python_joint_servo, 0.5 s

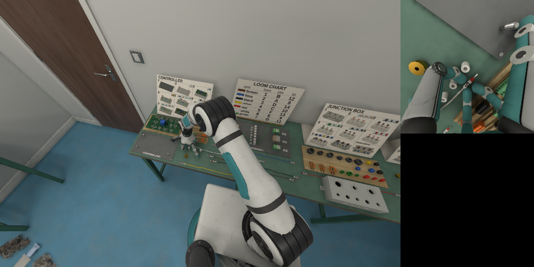R joints -45 62 86 1 31 65, 475 414 854, 1 2 -100, 93 -36 0, 18, tips 0 -17 133, 113 -36 129, 10 14 132, -10 14 131, -110 -35 132. Torso joints 827. Base. Camera 10 207 1760, 53 14 -83, 25 -97 0
arm.servo_j([-0.780, 1.077, 1.499, 0.013, 0.542, 1.135])
arm.gripper.move(0.018)
arm.move_thumb(0.000, -0.017, 0.133)
arm.move_index(0.113, -0.036, 0.129)
arm.move_middle(0.010, 0.014, 0.132)
arm.move_ring(-0.010, 0.014, 0.131)
arm.move_little(-0.110, -0.035, 0.132)
torso.move(0.827)
base.move(0.000, 0.000, 0.000)

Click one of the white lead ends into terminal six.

arm.servo_j([-0.783, 1.075, 1.499, 0.007, 0.547, 1.167])
arm.gripper.move(0.024)
arm.move_ring(-0.015, 0.021, 0.139)
arm.move_little(-0.113, -0.036, 0.128)
